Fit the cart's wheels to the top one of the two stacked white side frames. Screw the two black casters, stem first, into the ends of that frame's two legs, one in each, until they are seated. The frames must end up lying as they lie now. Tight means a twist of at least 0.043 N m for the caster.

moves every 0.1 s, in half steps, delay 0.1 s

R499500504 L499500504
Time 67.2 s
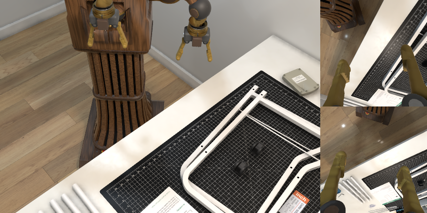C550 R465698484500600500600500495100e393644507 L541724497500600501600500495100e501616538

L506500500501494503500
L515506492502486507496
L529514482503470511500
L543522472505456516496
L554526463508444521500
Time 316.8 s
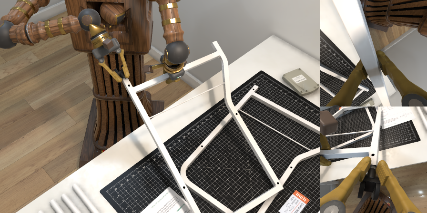C550 R480715461550570448413537467012e379691495 L517728476491591540452461578008e508629515

R499502504526522458500
R501502504527522454500
R501502504527522454500
R501502504527522454500
R501504504527524454500
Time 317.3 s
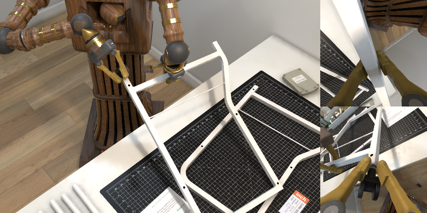C550 R479715461561563452424564487012e374700498 L517728476491591540452461578008e508629515

R503504505527522456510e489572522
R503504505519516468500
hold
hold
R503500505
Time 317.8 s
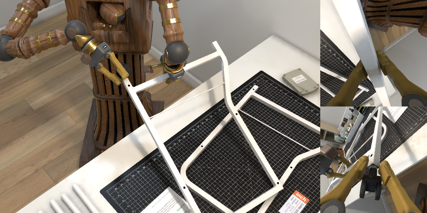C550 R479715461570553452443582508022e371711501 L517728475491591540452461578008e508629515

hold
hold
hold
R503496505487490521497
R503494505473478544500
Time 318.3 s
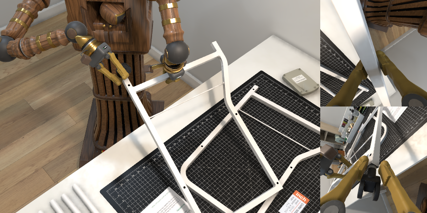C550 R479716461570553452444582509022e371712501 L517728475491591540452461578008e508629515

R504494506466470558500
R504494506467472557487
R504498506479480539500
R503498505489490520500
hold
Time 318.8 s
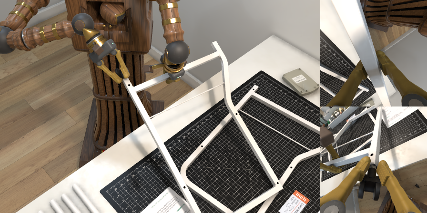C550 R479715461558565451420557481014e376697497 L517728476491591540452461578008e508629515

hold
hold
R502502507512510481500
R502504507522518465500
R502506507519516466500
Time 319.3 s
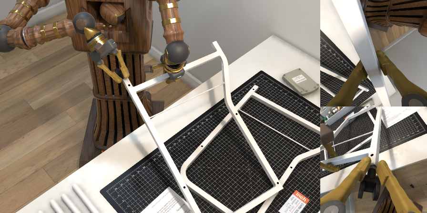C550 R479715461558565451420557481013e376697497 L517728476491591540452461578008e508629515

hold
hold
hold
hold
R504502506513510479500e499540508
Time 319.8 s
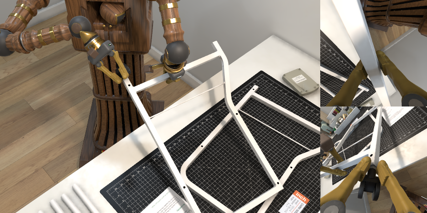C550 R479715461563561451428569492013e373702498 L517728476491591540452461578008e508629515

R506502506522516465500
R506502506521516467500
hold
hold
R508502507501500496500
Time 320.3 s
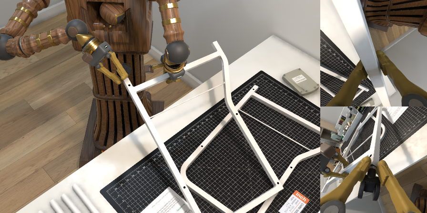C550 R479715461568555452440579505013e372709500 L517728476491591540452461578008e508629515

hold
hold
R508502509511506480500
R508502509519514466500
R508504509517512468500
